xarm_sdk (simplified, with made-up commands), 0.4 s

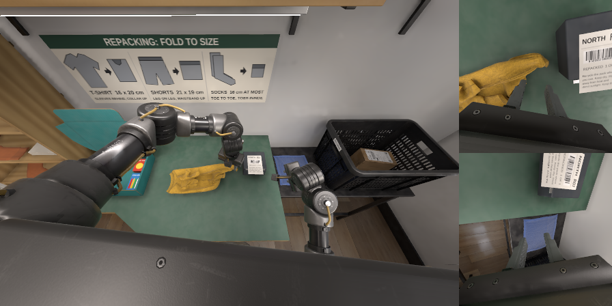R 466 -225 140, 47 -4 -88, 83 35 43, 35. L 518 40 96, 9 2 -100, -30 -95 -4, 38. Base. Head 6 54. Camera 122 7 767, 58 6 -81, 10 -99 0
right.set_servo_cartesian([466.0, -225.4, 140.4, 154.3, 11.4, 107.6])
right.set_gripper_position(267)
left.set_servo_cartesian([518.3, 39.8, 96.2, -177.6, -4.6, -17.8])
left.set_gripper_position(297)
base.move(0.0, 0.0, 0.0)
head.move(5.8, 54.5)

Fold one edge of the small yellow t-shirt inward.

right.set_servo_cartesian([466.0, -225.2, 140.4, 154.3, 11.5, 107.6])
left.set_servo_cartesian([512.0, 47.0, 96.0, -177.4, -3.0, -30.9])
head.move(5.9, 54.4)
